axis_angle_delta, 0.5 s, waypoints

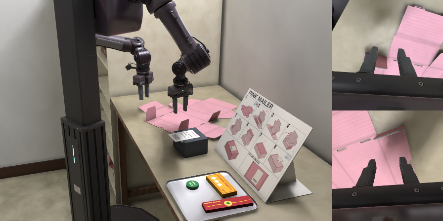R 339 -128 107, 2 3 -100, -97 25 -2, 43. L 340 124 107, 2 -1 -100, 99 16 2, 36. Base. Camera -938 -1311 827, 65 65 -38, 71 -71 0

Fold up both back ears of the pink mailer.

right position: 5.7 -4.3 0.0; rotation: 0.08 -0.08 -0.99 38.9; gripper: 0.0
left position: 6.4 2.1 0.0; rotation: -0.11 -0.11 0.99 28.1; gripper: 0.0
base: 0.0 0.0 0.0
